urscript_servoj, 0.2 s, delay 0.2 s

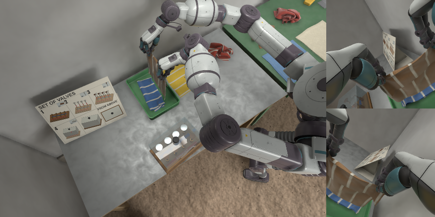R joints 134 40 -80 67 108 -59 -22, 970 -194 297, 15 18 -97, 67 71 24, 0, tips 20 48 154, 31 62 155, 6 61 155. L joints 152 10 -103 87 66 -101 106, 846 -61 298, 23 17 -96, -77 -57 -29, 0, tips 21 -46 153, 30 -64 155, 6 -61 153. Torso joints 291. Base. Camera 611 542 1268, 17 -39 -91, -96 -27 -6
servoj([2.3345, 0.6982, -1.3920, 1.1652, 1.8810, -1.0290, -0.3798]) # right
rq_move(255) # right
set_thumb([0.020, 0.048, 0.154]) # right
set_index([0.031, 0.062, 0.155]) # right
set_middle([0.006, 0.061, 0.155]) # right
servoj([2.6602, 0.1789, -1.7991, 1.5121, 1.1478, -1.7674, 1.8522]) # left
rq_move(255) # left
set_thumb([0.021, -0.046, 0.153]) # left
set_index([0.030, -0.064, 0.155]) # left
set_middle([0.006, -0.061, 0.153]) # left
set_torso([0.291])
set_base([0.000, 0.000, 0.0000])

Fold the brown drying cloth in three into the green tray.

servoj([2.3043, 0.7216, -1.3855, 1.1923, 1.8734, -1.0110, -0.3866]) # right
set_thumb([0.025, 0.081, 0.140]) # right
set_index([0.029, 0.042, 0.145]) # right
set_middle([0.007, 0.051, 0.149]) # right
servoj([2.6355, 0.1729, -1.8036, 1.5291, 1.1323, -1.7708, 1.8822]) # left
set_thumb([0.025, -0.076, 0.141]) # left
set_index([0.028, -0.042, 0.145]) # left
set_middle([0.007, -0.055, 0.150]) # left
